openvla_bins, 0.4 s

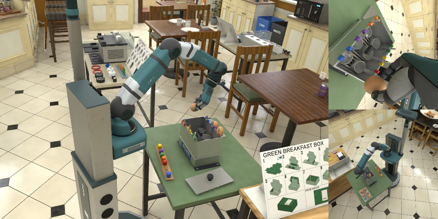R 174 -22 1571, -59 47 66, -9 77 -64, 19, tips 15 23 125, 15 69 125, 6 45 63. Base. Camera 1033, 5 -86 -51

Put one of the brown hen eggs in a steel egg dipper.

112 151 114 65 170 161 11 128 128 128 128 128 128 128 128 128 128 128 128
